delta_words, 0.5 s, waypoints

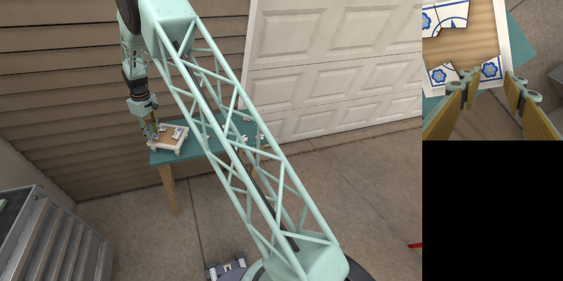R -339 670 753, 0 100 0, -50 0 -87, 45. Camera 800, 0 69 72, 100 0 0

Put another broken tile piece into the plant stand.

R down 3 tipaway 0 close 9
